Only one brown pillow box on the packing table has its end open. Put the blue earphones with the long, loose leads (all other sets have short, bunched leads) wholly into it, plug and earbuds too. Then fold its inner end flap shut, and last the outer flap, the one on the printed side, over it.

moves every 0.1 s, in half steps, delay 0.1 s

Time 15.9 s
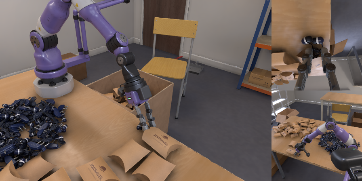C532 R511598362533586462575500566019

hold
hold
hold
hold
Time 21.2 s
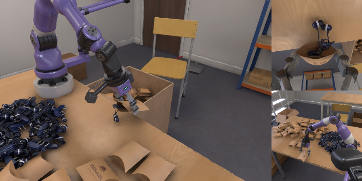C532 R494592378523595521431500572067

hold
hold
R500500500501500502500
hold
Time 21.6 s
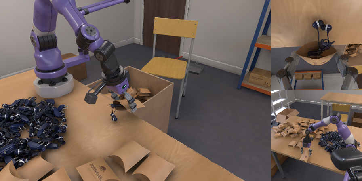C532 R493592379521595523426500568067

hold
R504508509
R508518521
R510528532498500501500
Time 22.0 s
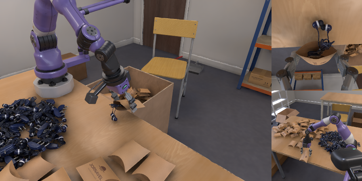C532 R493593380521595523426500568067

R514532542
R513532544495500504500
R510530541492500507500
R508528538487500510500
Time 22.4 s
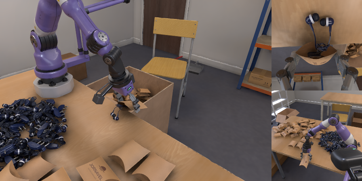C532 R496600389518596520426500568067

R505526535482500515500
R498524527475500525500
R492522518467500530500
R487520511462500534500
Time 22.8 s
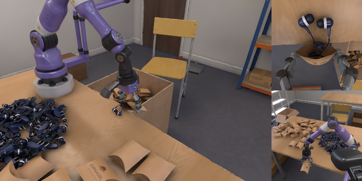C532 R496606396503600504426500568067

R485518506459500537500
R486516501457500538500
R486516501457500538500
R487514501462500534500
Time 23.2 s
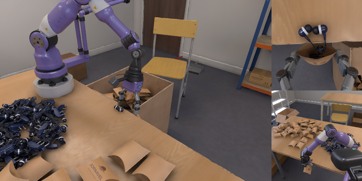C532 R493610397475593473426500567067

R489514498469500529500
R491514499479500519500
R496516500490500508500
R499514498
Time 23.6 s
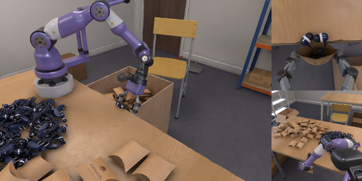C532 R491613397459580455426500567067

R500510500498500501500
hold
hold
hold
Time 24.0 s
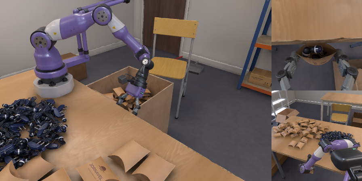C532 R491615397458579454426500567067

hold
hold
hold
hold
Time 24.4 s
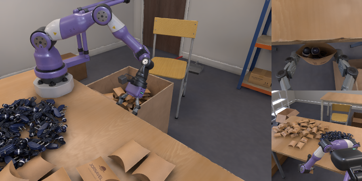C532 R491615397459579454426500567067

R503492501512500491500
R506484504522500481500
R508474510533500470500
R509470512543500462500
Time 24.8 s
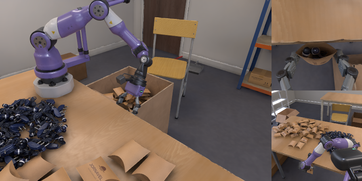C532 R492612398467587464426500567067

R507472508548500458500
R504476505548500458500
R501484502548500458500
R497490499548500458500
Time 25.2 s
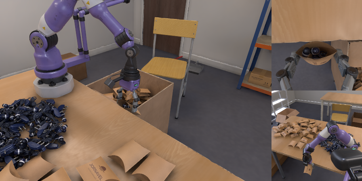C532 R493607399498600498426500567067

R497492497546500458500
R497494497543500462500
R496498495540498465500
R495500493536498467500
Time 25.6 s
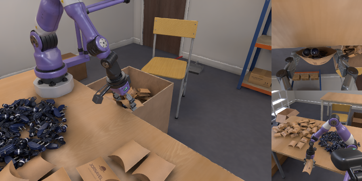C532 R492605399528591531426500567067

R496500495528500474500
R496502495519500482500
R497502497510500492500
R497502499504500499500
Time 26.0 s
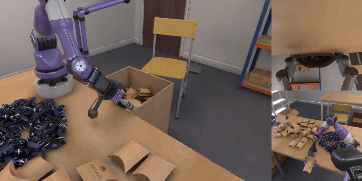C532 R492605398543577547426500567067

hold
hold
hold
R500490500
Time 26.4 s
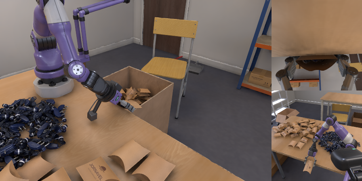C532 R491605397543577548426500567067

R500478500
R494464496
R487458488
R477462475498500501500
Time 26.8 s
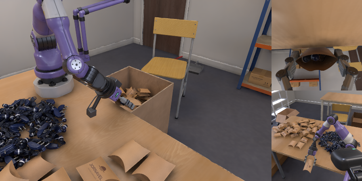C532 R490599397543577548426500567067

R466470462497500503500
R461482455496500506500
R461496455494500507500
R469510465493500505500
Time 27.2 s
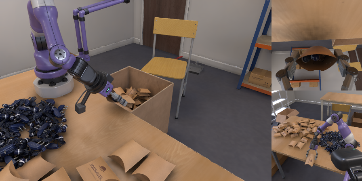C532 R483594388541579545426500567067

R478518476493498505500
R489524489494498507500
R497526497494500507500
R500522500493500505500
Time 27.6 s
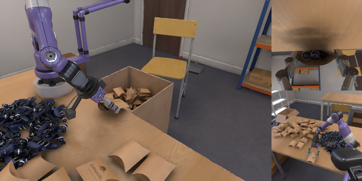C532 R479598384537583542425500567067

R500516500495500504505
R500508500
hold
R500502500
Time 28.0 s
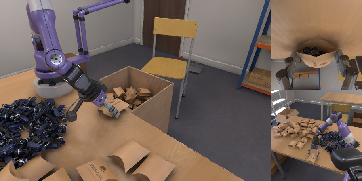C532 R479601384535585540425500567067

hold
hold
hold
R503500501
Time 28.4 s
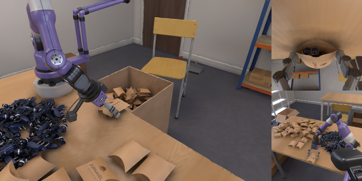C532 R479601384535585540426500567072

R504500505500500500492
hold
hold
hold
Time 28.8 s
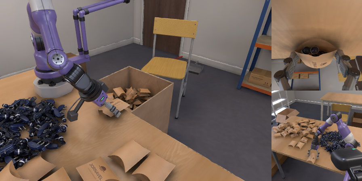C532 R479601385535585540426500567067

hold
hold
R506496504500500500496
R513490512498500501500
R525490527492500507500
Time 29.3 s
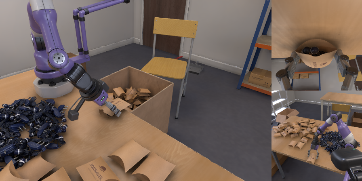C532 R481600386535585539426500567067

R537492541487500511500
R545494549482500515500
R546500551479500519500
R542512546473500524500
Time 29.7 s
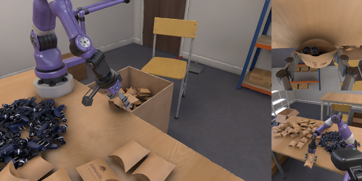C532 R490599396524593527425500567067

R534524538468500528500
R519528522473500524500
R507530508482500515500
R497524497
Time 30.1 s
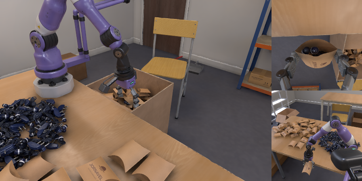C532 R495605401507599508426500567067

R493514492501500497500
R493506492511500489500
R493502494519500484500
R495500493524500478500
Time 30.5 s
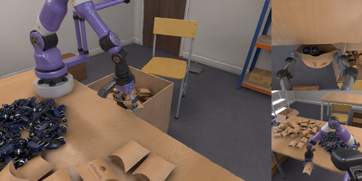C532 R493607400513598515426500567067

R495500493527500476500
R494498496525500477500
R494498496522500481500
R493498494518500485500
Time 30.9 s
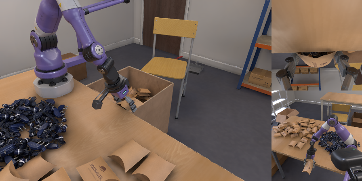C532 R493607399530589533425500567067

R493496494513500489500
R496496495508500493500
hold
hold
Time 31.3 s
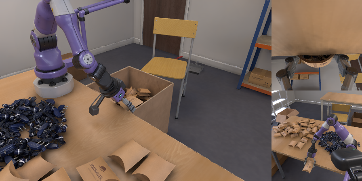C532 R492606398536585539426500567067

hold
hold
R499500498502500499500
R497500497
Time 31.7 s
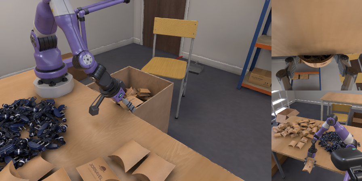C532 R492606398536584540426500567067

R496500495
R496500495500498500500
hold
hold
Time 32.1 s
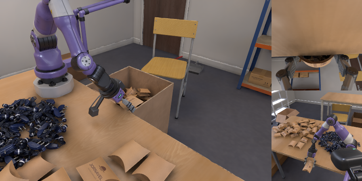C532 R492606398537583541426500567067

R496498495500500500500
R496498495504500499500
R496498495505500496500
R496496495505500496500
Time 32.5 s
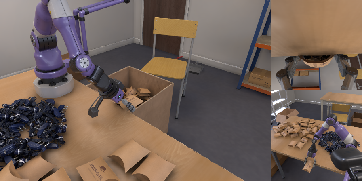C532 R492606398539581543426500567067

R496496495507500495500
R496496495507500495500
R497496497505500496500
R497496497503500497500
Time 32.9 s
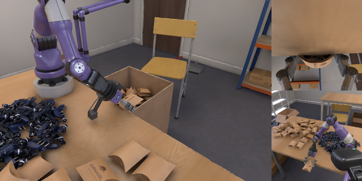C532 R492605398543577547426500567067

R497498497502498499500
hold
hold
hold
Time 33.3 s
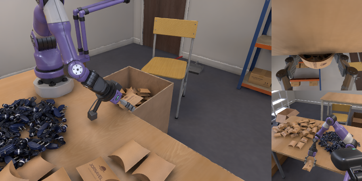C532 R492605398544576548426500567067

hold
R499502498
R500502500
R501504502
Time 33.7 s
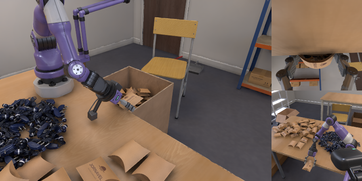C532 R492605398543576548426500567067

R500504500
R499504498
R499504498
R497502497
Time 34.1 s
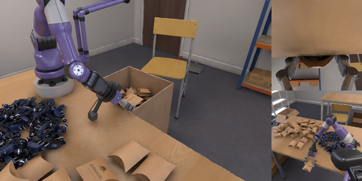C532 R492606398543576548426500567067

hold
hold
hold
R497498497500500500500
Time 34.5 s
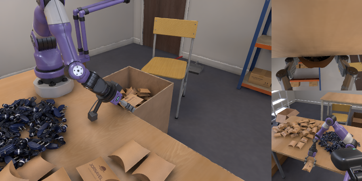C532 R492606398544576548426500567067

R497496497502500499500
R497494497504500499500
R496494495504500499500
R496494495501500497500
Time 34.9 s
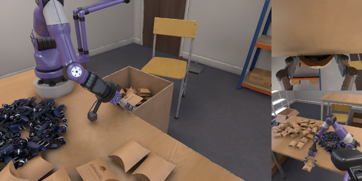C532 R491605398545574550426500567067

R497496497501500497500
R497496497502500499500
hold
hold
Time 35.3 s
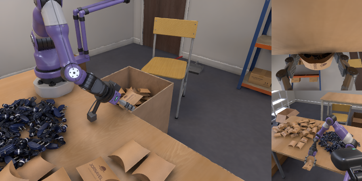C532 R491604397546573551426500567067

hold
hold
R500498500497500503500
R501496502494500507500
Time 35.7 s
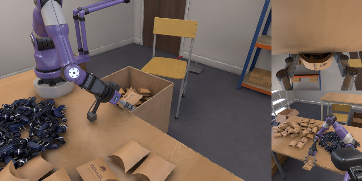C532 R491604398546574550426500567067

R504494505487500511500
R508496510481500516500
R508496510473498525500
R505494507467498530500
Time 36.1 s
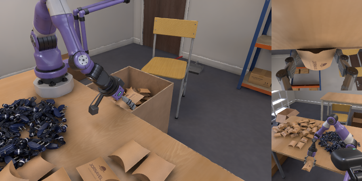C532 R493603399534585539426500567067

R504494505463500532500
R504494505465502531500
R504494505472500526500
R503496503479500519500
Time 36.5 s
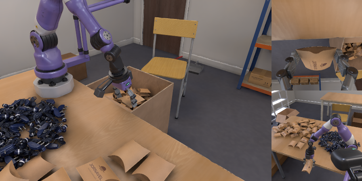C532 R493602400513598515426500567067

hold
hold
R500500500500500500500
hold
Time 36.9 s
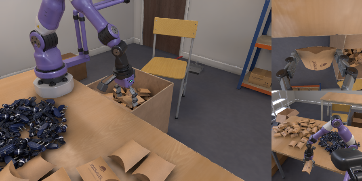C532 R494602400509599511426500567067

R500500500498500501500
R499502498492500507500
R499506498482500515500
R499510498470500527500
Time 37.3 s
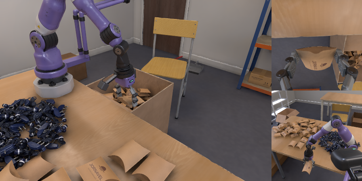C532 R494602400503600504426500567067

R497510497459500537500
R497510497456500541500
R499512498453500540500
R499512498453500540500
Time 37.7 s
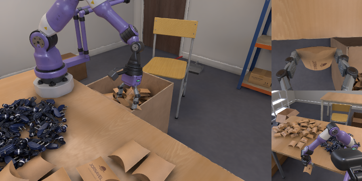C532 R493605399474592472426500567067

R499510498457500538500
R497508499465500531500
R496506500476500522500
R497504499487500511500
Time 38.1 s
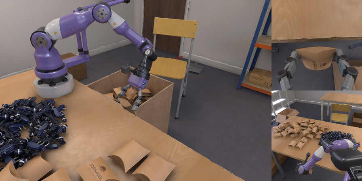C532 R493606399455574450426500567067

hold
hold
hold
R501490497513500489500
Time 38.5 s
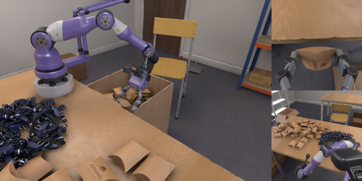C532 R493607399454572448426500567067

R501480497525500477500
R502474499538500466500
R501472502546500458500
R501470504553500454500
